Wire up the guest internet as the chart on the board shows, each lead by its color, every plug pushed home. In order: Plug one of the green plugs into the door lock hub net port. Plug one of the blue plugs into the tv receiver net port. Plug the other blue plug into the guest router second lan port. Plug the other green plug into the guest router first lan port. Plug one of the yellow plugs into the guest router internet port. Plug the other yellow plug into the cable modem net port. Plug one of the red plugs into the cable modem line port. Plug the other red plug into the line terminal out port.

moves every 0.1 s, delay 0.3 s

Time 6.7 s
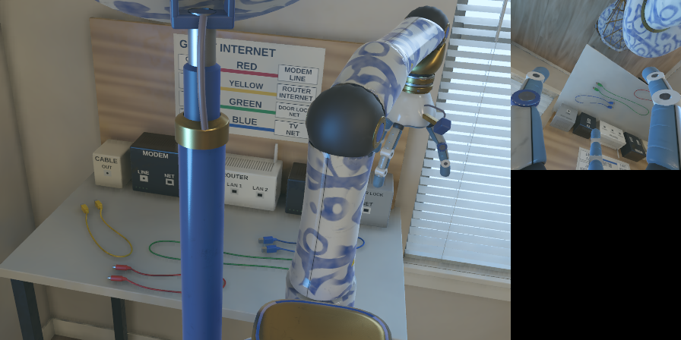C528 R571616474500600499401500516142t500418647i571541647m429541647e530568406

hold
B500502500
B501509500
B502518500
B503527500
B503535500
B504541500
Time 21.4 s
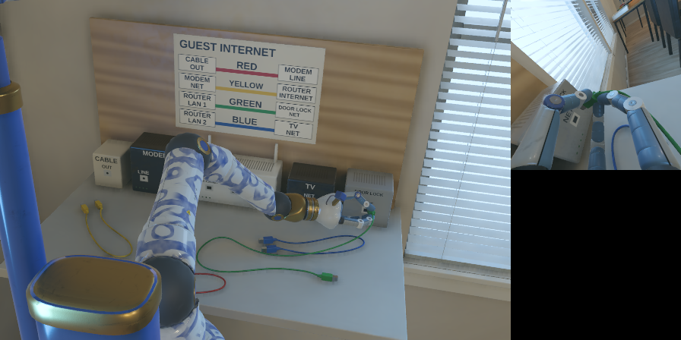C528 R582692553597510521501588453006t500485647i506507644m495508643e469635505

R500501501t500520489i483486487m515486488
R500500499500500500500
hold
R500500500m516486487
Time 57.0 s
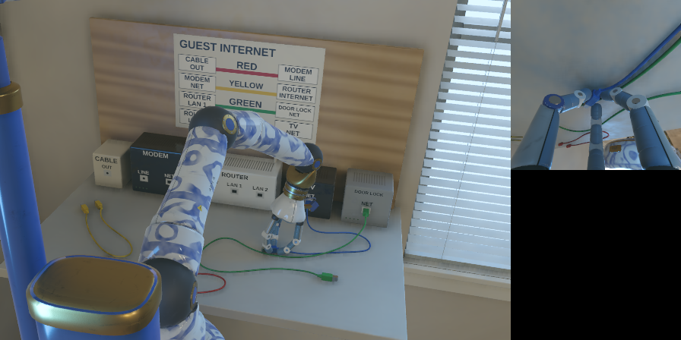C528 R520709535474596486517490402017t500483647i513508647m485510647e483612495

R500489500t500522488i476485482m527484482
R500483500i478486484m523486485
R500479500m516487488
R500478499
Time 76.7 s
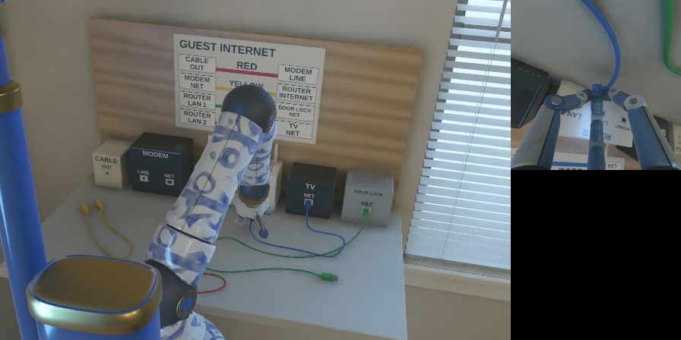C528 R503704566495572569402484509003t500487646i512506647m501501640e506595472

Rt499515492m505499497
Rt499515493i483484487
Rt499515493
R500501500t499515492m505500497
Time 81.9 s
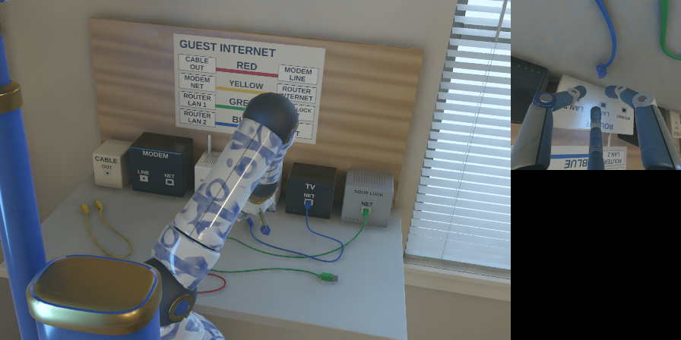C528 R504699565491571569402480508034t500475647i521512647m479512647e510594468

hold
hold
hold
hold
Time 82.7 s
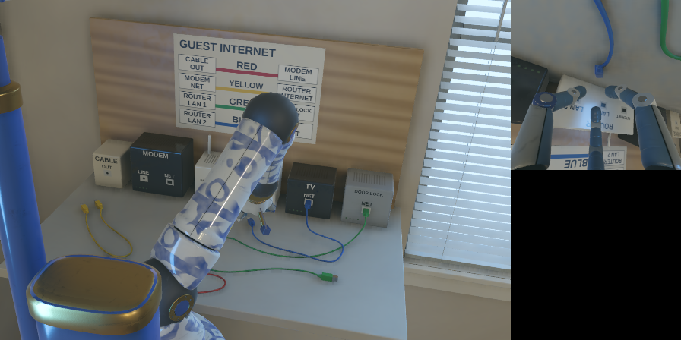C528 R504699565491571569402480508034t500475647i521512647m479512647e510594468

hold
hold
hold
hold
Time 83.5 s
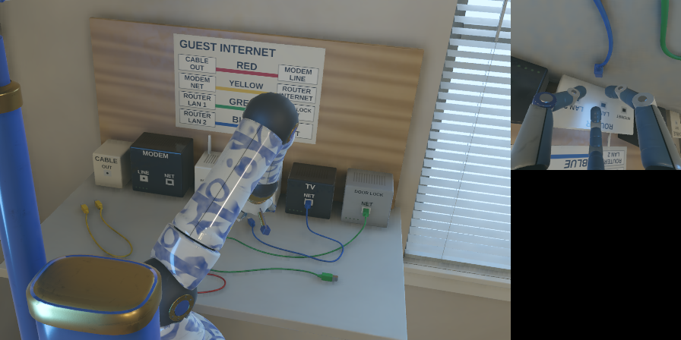C528 R504699565491571570402480508034t500475647i521512647m479512647e510594468

R501496499487487497500
R501498498483483496500
R501500497481481495500
R499502497482482494500
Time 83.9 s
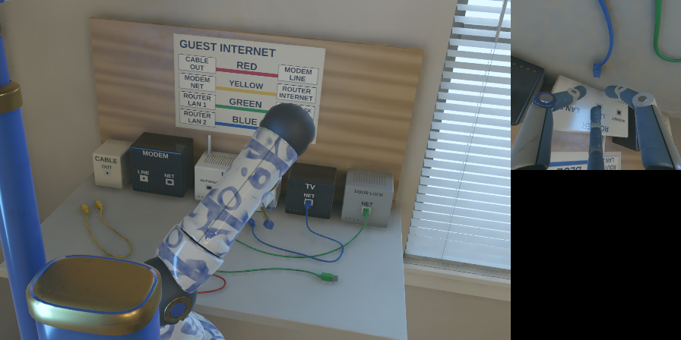C528 R503698565486581557401484498034t500475647i521512647m478512647e521600463

R498503498485484494500
R498503499489488495500
R499503499493493496500
R499502499496497498500
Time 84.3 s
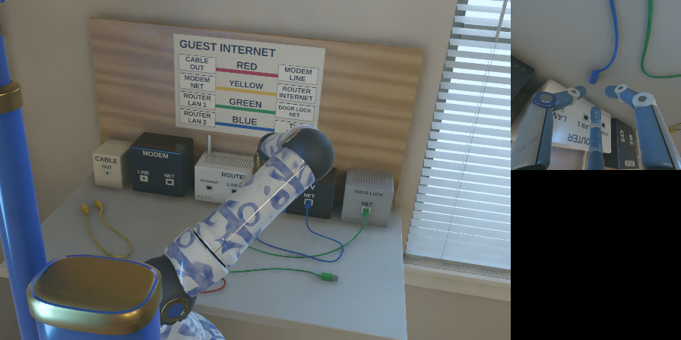C528 R503699562481593531403488477034t500475647i521512647m478512647e526611468

hold
R500500500
hold
hold
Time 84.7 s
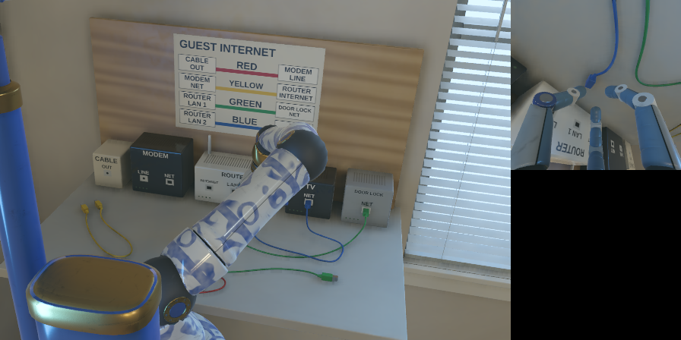C528 R503700562482596523405490471034t500475647i521512647m478512647e525612471

R500502501499499499500
R501504501497499499500
R501505501496499499500
R501505500496499498500
R501505500496499498500
R501505501496499498500
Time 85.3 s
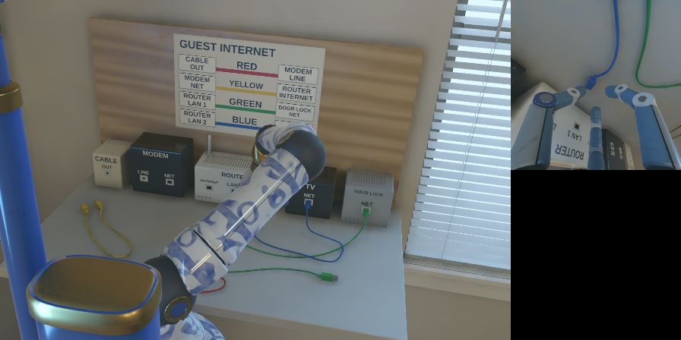C528 R503701562483596520405490471034t500475647i521512647m478512647e524614473

R501505501496499499500
R500505501496499499500
R500505500496499498500
R501505500496499498500
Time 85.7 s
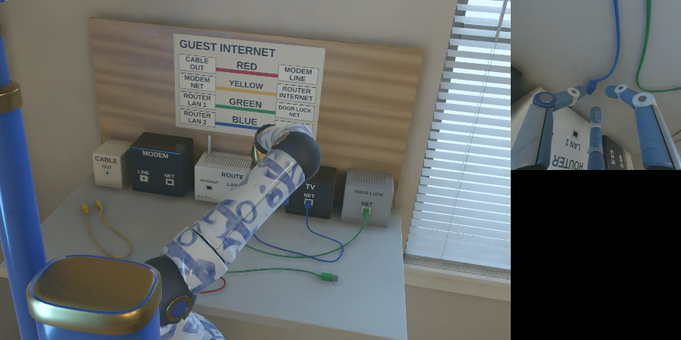C528 R504703562485598514405490470034t500475647i521512647m478512647e522616477

R501505501497499499500
R501505501497499499500
R500504500
R500505500
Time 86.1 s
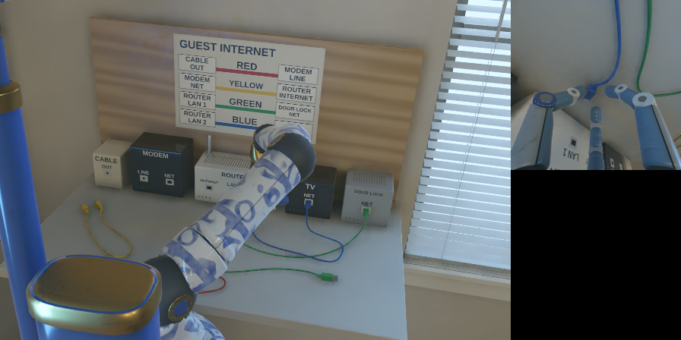C528 R504706562487599508406490469034t500475647i521512647m478512647e520619480

R500505500
R500505500
R500504500
R500503501
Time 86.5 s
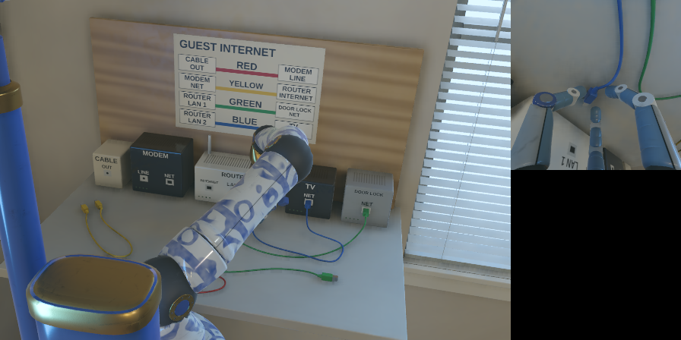C528 R504708562488599506406490468034t500475647i521512647m478512647e520620482

R499503502
R499503502
R500499500
R500499499
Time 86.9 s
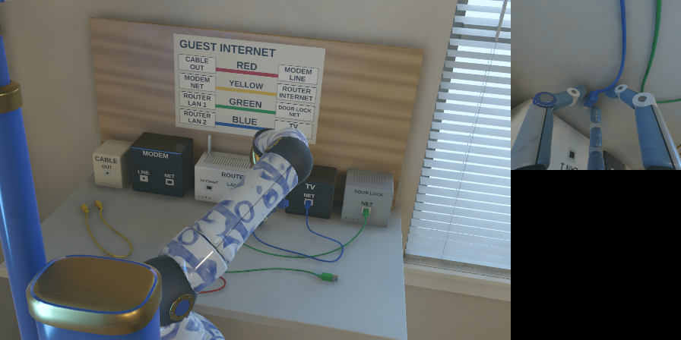C528 R504709563488599506406490468033t500475647i521512647m478512647e520621482

hold
hold
hold
hold
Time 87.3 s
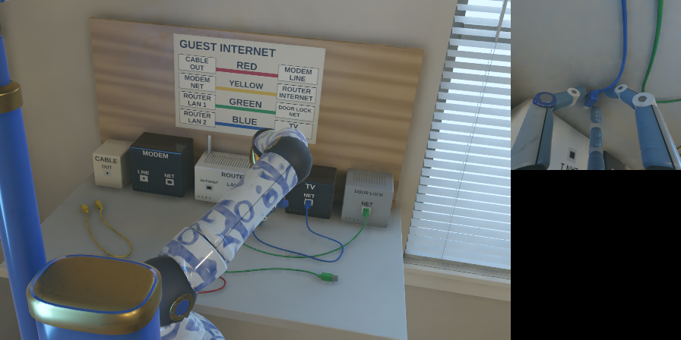C528 R504709563488599506406490468034t500475647i521512647m478512647e520621482

R500501500
R500503500t500503500i497498500m503498500
Rt500505500i495497500m505497500
hold
Rt500505500i495497500m505497500
Rt500504501i495497500m505497500
Rt500504501i495497500m505497500
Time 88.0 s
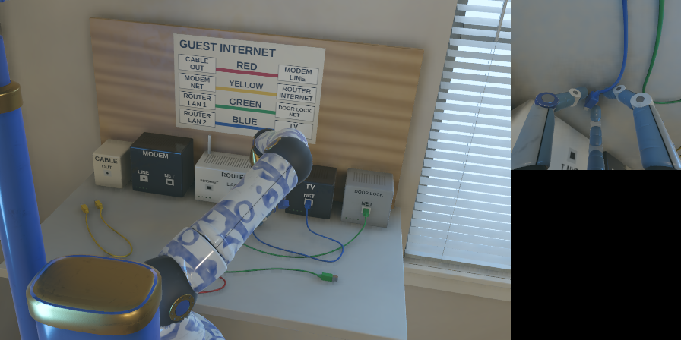C528 R504710563488599507406491468025t500479646i517510647m482510647e520621482

Rt500499500i495497499m501499499
Ri494497499m500500499
hold
R499500500t500511496i488493493m513492493
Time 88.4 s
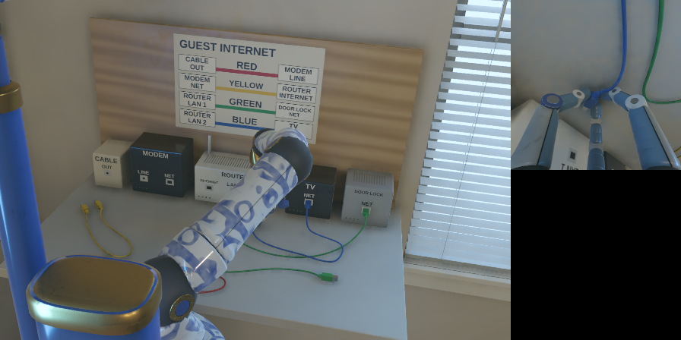C528 R504709563488599507406491468016t500482647i512507647m486508647e520621482

R499497500t500521490i478487483m525485484
R499491500t500528484i472483474m532482475
R500484500t500521488i481488483m520487484
R500480500t500518490i486491489m514489489
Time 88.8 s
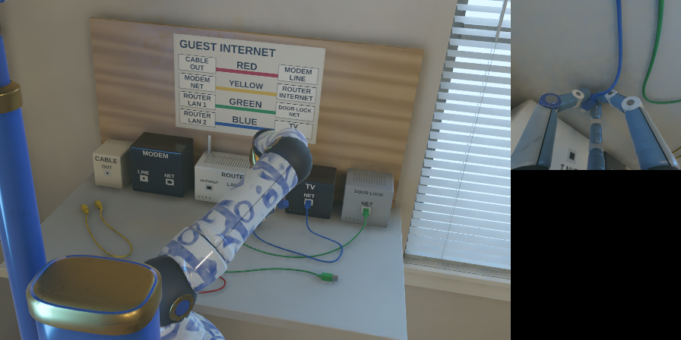C528 R504709563488599506406490468005t500484646i504504644m493506644e520621482

R500478499
R500480500
R500485500i486490489
R500492500
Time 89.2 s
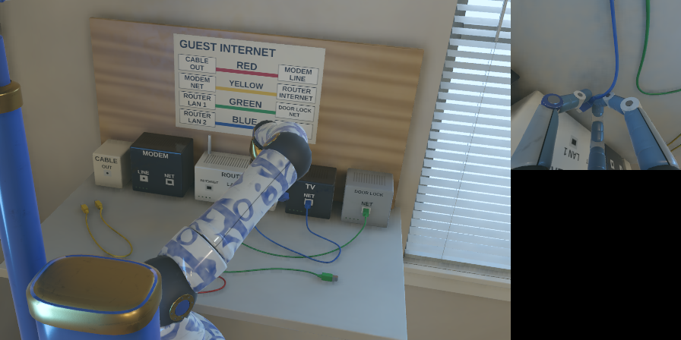C528 R504702563488599507406490468002t500484646i502503642m497506642e519617480

hold
hold
hold
R500497500500499497500
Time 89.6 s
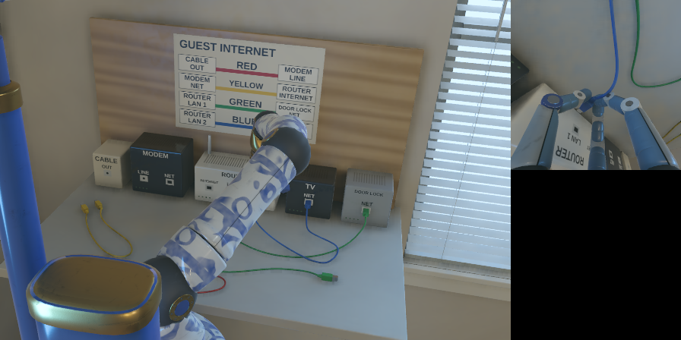C528 R504697563488599506406490468003t500484646i502504642m497506643e518615480

R500493500500498492500
R499489499500497486500
R498486498499496481500
R498486497499494476500t500521489i485489487m516486487
R499486497498493472500t500523487i482487484m518485484
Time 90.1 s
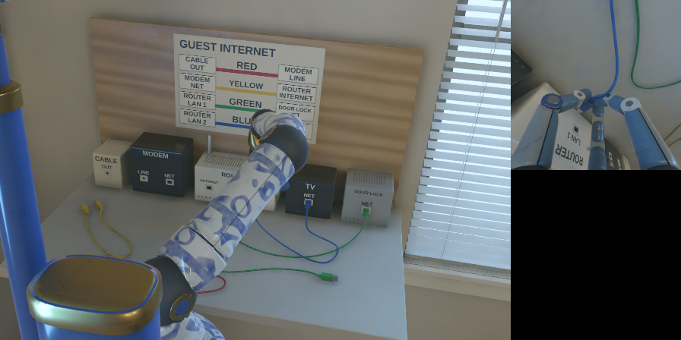C528 R504696563495600506406498466003t500484646i502504642m497506643e514611480

R500488497497493469500t500526485i479486481m521483481e464487511
R500491498496492468500t500527484i478485480m522483479
R500494499495492469500
R500496500494493469500
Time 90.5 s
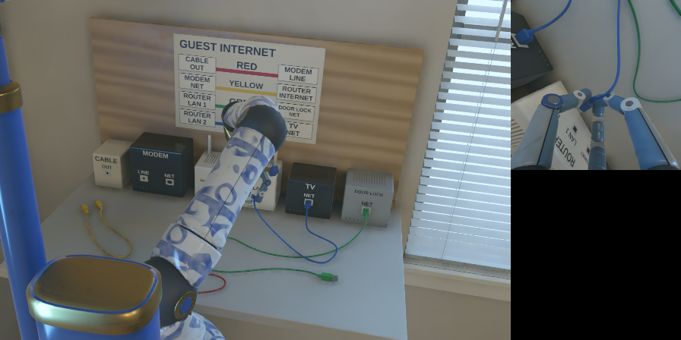C528 R505690561530595505414530458002t500484646i502504642m497506643e501603483

R501498501494493469500
R502500501493492469500
R502501503491492469500e471524520
R503503505490492469500
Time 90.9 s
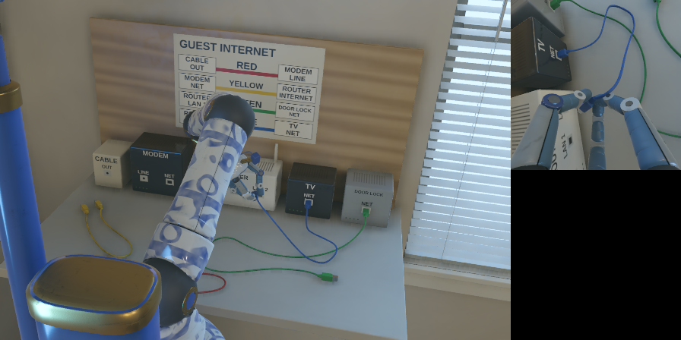C528 R507687561568573504440559446002t500484646i502503642m496506643e486605490

R504506509489492470500m523483479
R504508511489493472500t500519488
R504509513490494476500
R504509513492495480500t500498503i502504505m497500504
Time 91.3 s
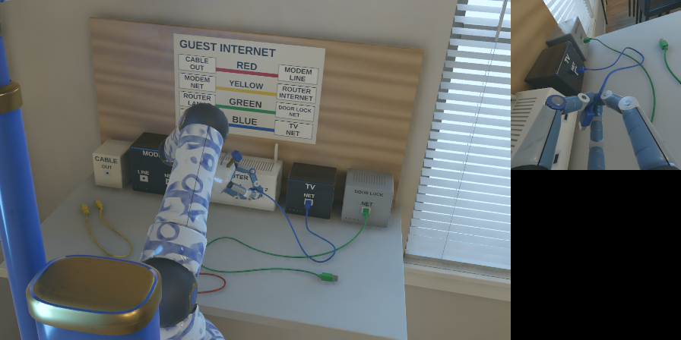C528 R509686563592539507476570433000t500492643i502499641m496503642e475616499

R503508510495496486500t500499503i502504505m497500504
R502506507497497492500t500501502i501503504m499499503
R500498497501501503500t500505500i498500502m504497500
R499496495t500506499i496499500
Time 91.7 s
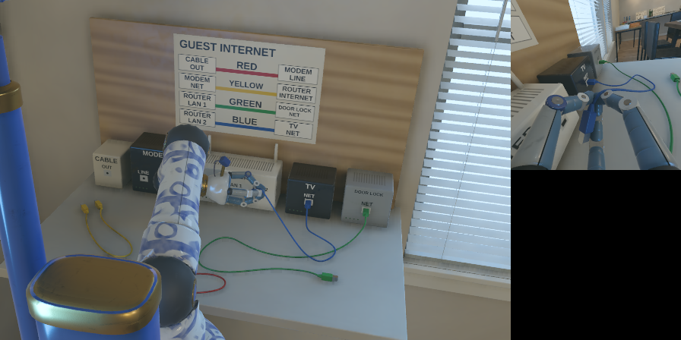C528 R511689568599509511503563423000t500488646i504500644m494505645e467630504

Rt500507499i495498500m506496499
Rt500507499m507496499
Rt500508498i495497498
Rt500509496i490494494m511494494
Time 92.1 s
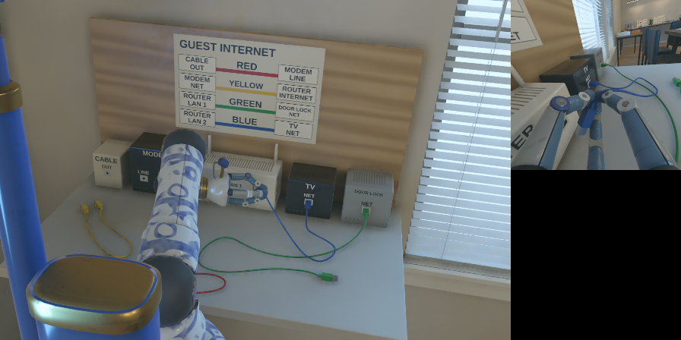C528 R511689568599510511502564423000t500491648i505503648m492504648e468629504

Rt500519489i476486483m524486483
Rt500525484i470482475m530482475
Rt500520489i475486482m524486482
Rt500517491i479488485m521488485
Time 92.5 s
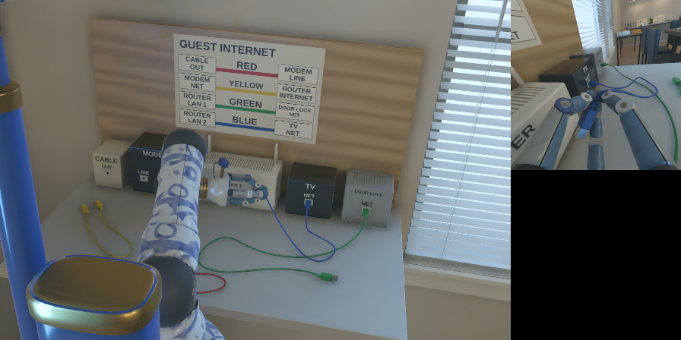C528 R511689568599510510502564423000t500493649i505503649m494504649e468629504

hold
R499499499501500502500
R499499498502500505500
R497499496503501511500
R496499495505502518500
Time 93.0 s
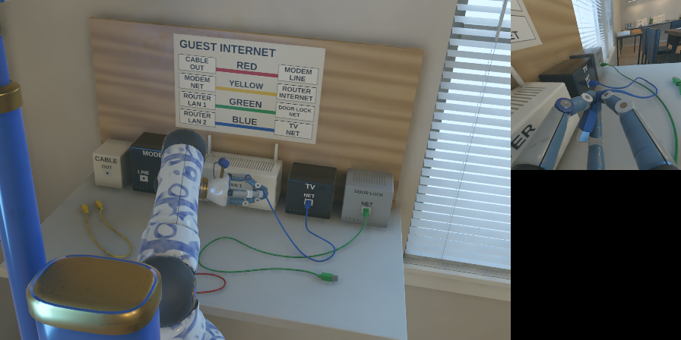C528 R511689568599510510502564423000t500493648i505503649m494503649e468628504

R494499494506503524500t500519489i476486483m523487483
R494501494507503528500t500521487i473484479m527485479
R493503494508503530500t500524484i470483475m530483475e531469481
R492504494508504532500t500526482i467481471m532481471
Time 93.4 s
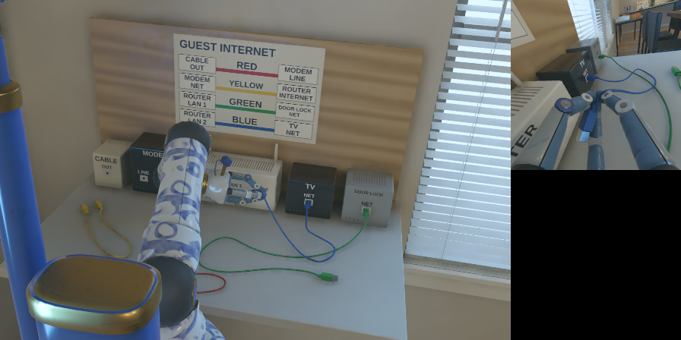C528 R509689566595529510488567427000t500494648i505503649m494503649e473619500

R493505495506504532500t500528480i465479467m535480467
R493506496506503532500t500529478i463478464m536479464
R493508496505503533500t500529479m536479465
R494510495505503533500
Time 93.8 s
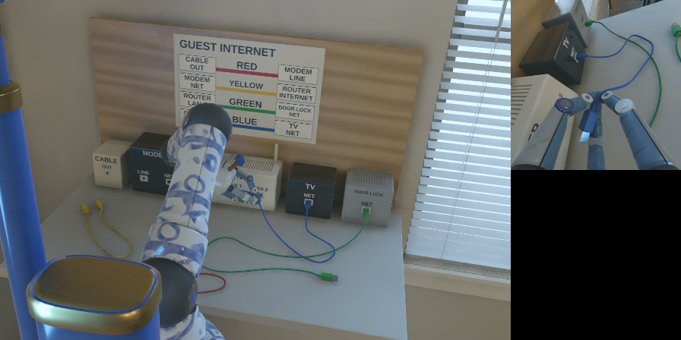C528 R505692564575565511455562436000t500494648i505503649m495503649e485607492

R494512496504503533500e544501480
R495513497503503533500e548509481
R496515498503503532500e548517483
R497517498502503531500
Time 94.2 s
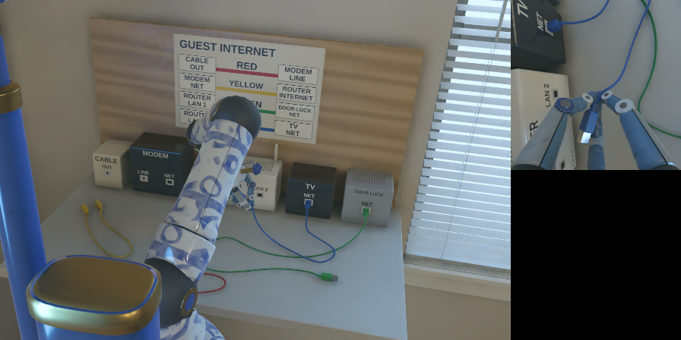C528 R501697562539591515429540443000t500495647i505503649m495503649e501603483

R498517498501502527500
R499515498501502522500
R499512499501501515500
R500508499501501509500
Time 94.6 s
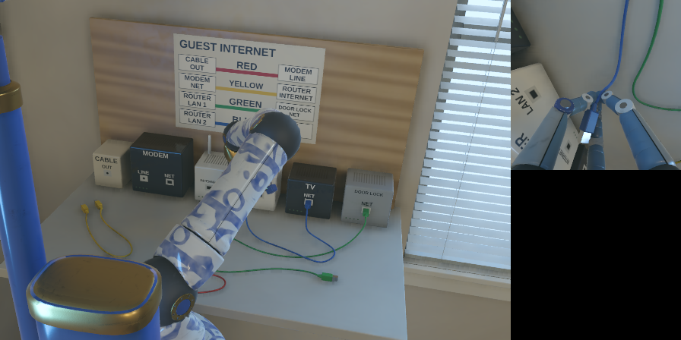C528 R498703561497598517415506447000t500495647i505503649m495503649e519612477

R501504500
R500502500500500502500
hold
hold
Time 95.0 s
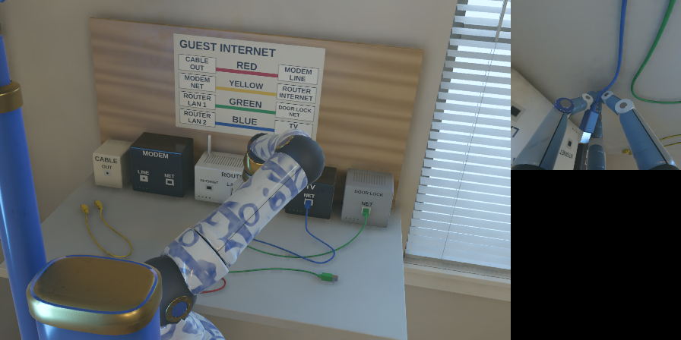C528 R497708561479596519415491449000t500495647i505503649m495503649e525618475

Ri464479465
Rt500524483i469481471m531482472
Rt500507492i487492487m513492487
Rt500492498i506503496m495503496
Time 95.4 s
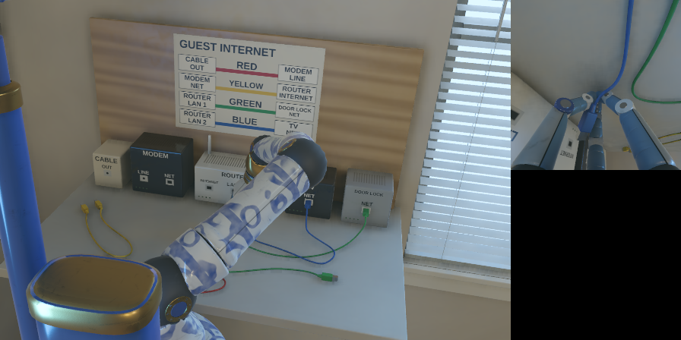C528 R497708561478596519415490449000t500495647i505503649m495503649e526618475

Rt500489500i511506499m490506499
hold
Rt500494501
hold
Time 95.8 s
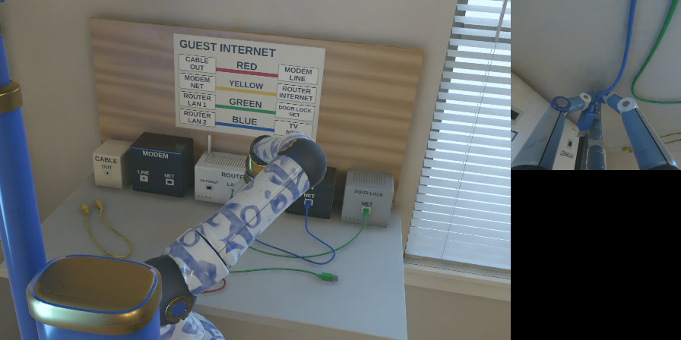C528 R497708561478596518415490449001t500490645i507504645m493504645e526618475

hold
Rt500495500i505503500m495503500
Rt500490500i509505500m491505500
Ri508505500
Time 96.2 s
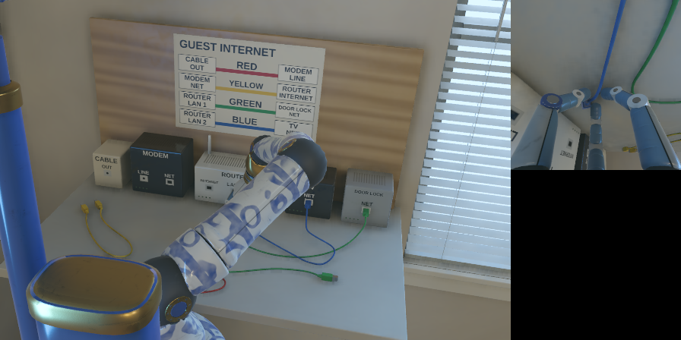C528 R497708561478596518415490449019t500482647i515509647m485509647e526618475

hold
hold
hold
R500499499t500497500i503502500m497502500
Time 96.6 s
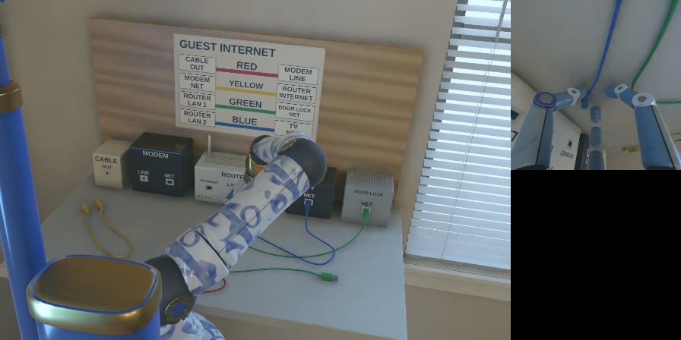C528 R497708561478596518415490449037t500473647i523513647m477513647e526618475

R500498499
R500495500
R500491500t500501500i498499500m502499500
R500487500t500503499i495497498m505497498
R500485500t500501500i499499500m501499500
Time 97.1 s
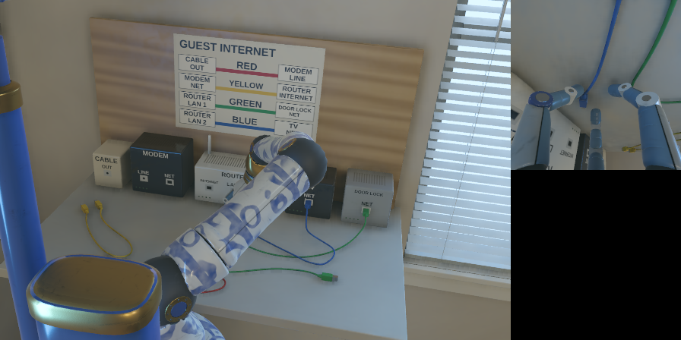C528 R497707561478596519415490449045t500470647i526515647m474515647e525618474

R500486500t500504500i497498500m503498500
R500489500t500507498i492495497m509495497
R500493500t500500501i499500500m501500500
Rt500501499i498499499m503499499
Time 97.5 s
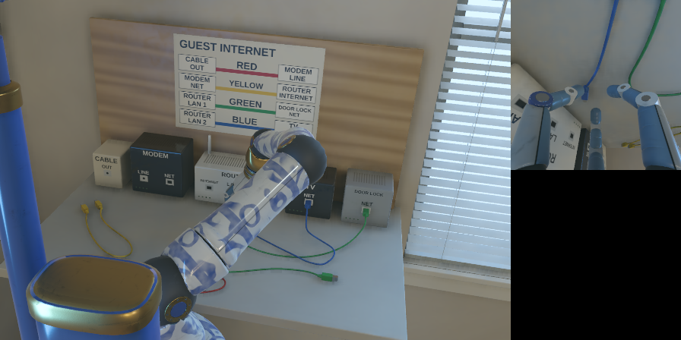C528 R497702561478596519415490449040t500471646i524514646m476514646e525615473

Rt500509497i489494496m511494496
Rt500501500i500500501m500500501
Ri504502502m495502502
R500500502500497500500i507504503m492504503
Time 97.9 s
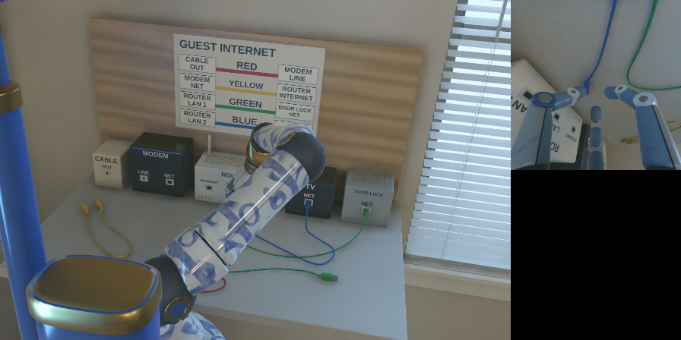C528 R497699561478596519415490449031t500475646i520512645m481511645e525614473

R499500505500494500500t500498501
R498500508500490500500
R497500510500487500500
R497501510500487500500
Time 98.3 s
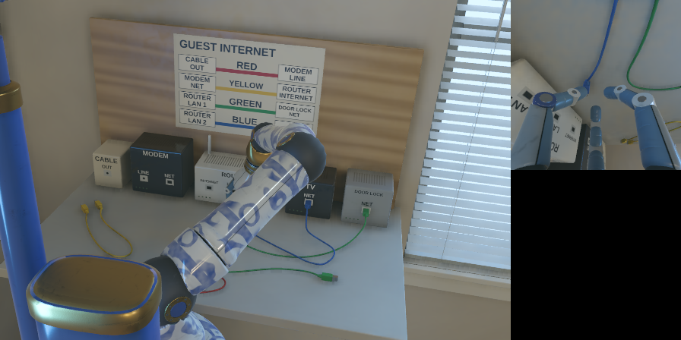C528 R497699561477596518416490446032t500476646i521512646m479512646e525616474

R498502509501489500500
R499502505501493500500
R500500502500497500500
hold
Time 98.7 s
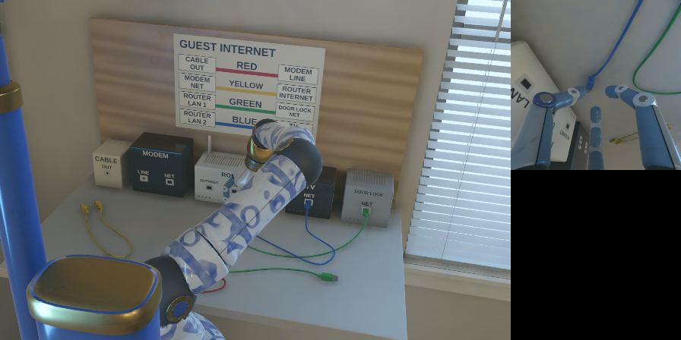C528 R496700565474596513427490432034t500475646i521512647m478512647e523621479

hold
R500500500
R500502500500499500500
R500504500500498500500
